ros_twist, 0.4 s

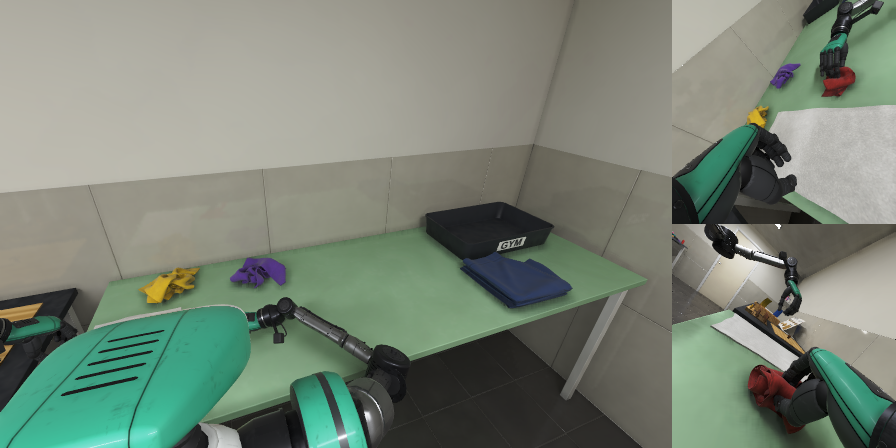R 545 -33 30, 9 55 -83, 14 82 56, 10, tips 14 35 123, 17 61 126, 4 59 126, -13 55 123, -28 87 110. L 536 326 149, 6 -6 -100, -71 70 -9, 19, tips 15 -30 124, 21 -64 125, 4 -64 126, -13 -64 121, -28 -66 109. Base. Camera -192 -113 774, 84 -31 -45, -34 -94 1

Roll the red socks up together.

right_twist: {linear: {x: 0.002, y: -0.103, z: 0.015}, angular: {x: -0.09, y: 0.00, z: 0.00}}
right_gripper: {position: 0.000}
right_thumb: {thumb_x: 0.000, thumb_y: 0.000, thumb_z: 0.000}
right_index: {index_x: 0.000, index_y: 0.000, index_z: 0.000}
right_middle: {middle_x: 0.000, middle_y: 0.000, middle_z: 0.000}
right_ring: {ring_x: 0.000, ring_y: 0.000, ring_z: 0.000}
right_little: {little_x: 0.000, little_y: 0.000, little_z: 0.000}
left_twist: {linear: {x: 0.000, y: 0.000, z: 0.000}, angular: {x: 0.00, y: 0.00, z: 0.00}}
left_gripper: {position: 0.019}
left_thumb: {thumb_x: 0.000, thumb_y: 0.000, thumb_z: 0.000}
left_index: {index_x: 0.000, index_y: 0.000, index_z: 0.000}
left_middle: {middle_x: 0.000, middle_y: 0.000, middle_z: 0.000}
left_ring: {ring_x: 0.000, ring_y: 0.000, ring_z: 0.000}
left_little: {little_x: 0.000, little_y: 0.000, little_z: 0.000}
cmd_vel: {linear: {x: 0.000, y: 0.000}, angular: {z: 0.000}}
